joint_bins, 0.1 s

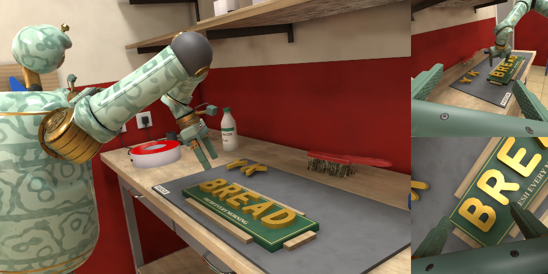R joints -41 138 48 125 -118 93 102, 442 -262 118, 22 -30 -93, -82 -58 0, 93. L joints 21 46 24 143 -90 74 -55, 359 187 309, 39 -92 -7, -86 -34 -37, 110. Torso joints 304. Base. Camera -197 -998 420, 63 74 -23, 73 -67 -12

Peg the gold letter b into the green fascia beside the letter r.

141 117 124 137 128 125 107 215 128 128 128 128 128 128 128 255 128 128 128 128
